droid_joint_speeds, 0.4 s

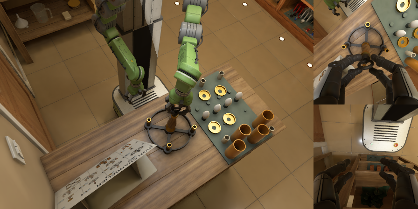R joints -9 -34 -4 102 158 76 73, 172 -186 702, 0 0 -100, -8 100 0, 70, tips 18 -43 147, 18 43 147, -18 43 147, -18 -43 147. L joints -41 39 27 50 114 155 29, 507 -177 1094, 0 0 -100, 59 81 0, 20, tips 19 19 146, 18 -17 145, -18 -16 145, -18 16 145. Torso joints 827. Base. Camera 833 -576 2029, -36 31 -88, 53 84 8

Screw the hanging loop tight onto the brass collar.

[0.00, 0.00, 0.00, 0.00, 0.00, 0.00, 0.00, 0.44, 0.000, 0.000, 0.000, 0.000, 0.000, 0.000, 0.000, 0.000, 0.000, 0.000, 0.000, 0.000, 0.00, 0.01, -0.01, -0.01, 0.01, -0.01, -0.01, 1.00, 0.000, 0.014, 0.012, 0.000, -0.028, 0.016, 0.000, -0.031, 0.017, 0.000, 0.030, 0.017, 0.000, 0.000, 0.000, 0.000]
